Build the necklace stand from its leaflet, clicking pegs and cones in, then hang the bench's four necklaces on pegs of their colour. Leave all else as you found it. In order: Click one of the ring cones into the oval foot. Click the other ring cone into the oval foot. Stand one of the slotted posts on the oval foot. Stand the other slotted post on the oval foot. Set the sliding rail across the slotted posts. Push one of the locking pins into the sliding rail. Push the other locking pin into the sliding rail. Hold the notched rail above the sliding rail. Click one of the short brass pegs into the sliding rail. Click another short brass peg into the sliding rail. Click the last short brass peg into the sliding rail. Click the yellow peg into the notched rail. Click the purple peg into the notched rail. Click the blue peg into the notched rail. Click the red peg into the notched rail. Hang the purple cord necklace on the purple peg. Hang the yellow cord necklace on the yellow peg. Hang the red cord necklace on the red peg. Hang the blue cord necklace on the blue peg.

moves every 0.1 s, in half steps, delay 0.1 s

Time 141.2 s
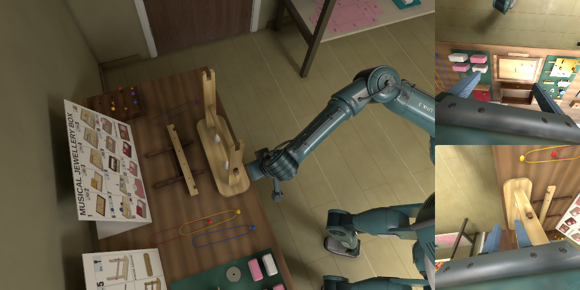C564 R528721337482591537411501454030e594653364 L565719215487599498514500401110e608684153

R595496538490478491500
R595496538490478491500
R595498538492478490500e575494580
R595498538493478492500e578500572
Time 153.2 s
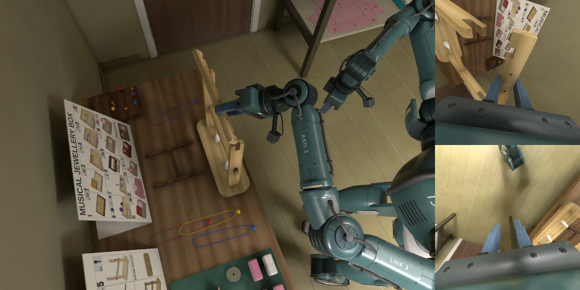C564 R586718387488599507447500415030e645666435 L501672355421558518439423479027e556661274

hold
hold
hold
hold
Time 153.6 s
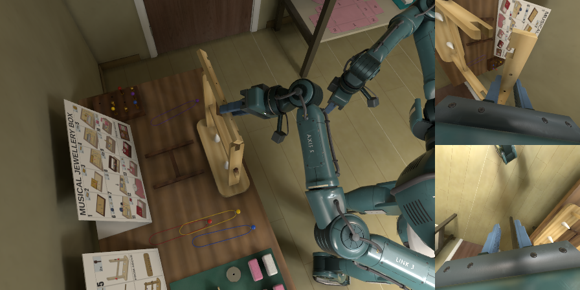C564 R588718387488599507447500415030e649666436 L502672355421558518439424479027e560661274

hold
hold
L500502500
L500510500
L497518499500498500500
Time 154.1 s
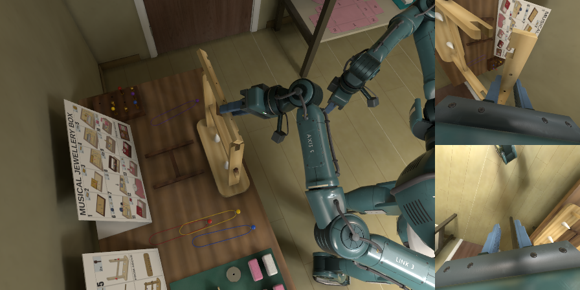C564 R588718387488599507447500415030e649666436 L502673355421558518439424479027e560662274

L497522499
L500522500
L500512500
hold
